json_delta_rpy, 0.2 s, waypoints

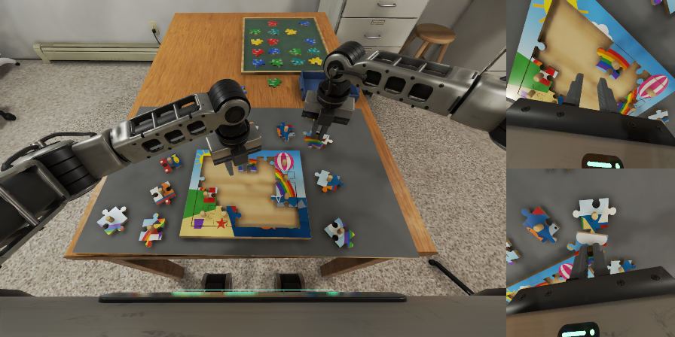R 505 -182 79, 0 -1 -100, -28 -96 1, 10. L 399 40 68, 0 0 -100, 37 -93 0, 26. Base. Head 0 57. Camera 110 0 514, 54 0 -84, 0 -100 0

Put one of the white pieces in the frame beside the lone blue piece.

{"right": {"position": {"x": -10.9, "y": 42.9, "z": 0.0}, "rotation": {"roll": 0.5, "pitch": 0.0, "yaw": 6.0}, "grip": 0.00}, "left": {"position": {"x": 26.1, "y": 53.9, "z": 0.0}, "rotation": {"roll": 0.2, "pitch": 0.0, "yaw": 0.0}}, "base": {"forward": -0.2, "left": 0.0, "turn_left": 0.0}}
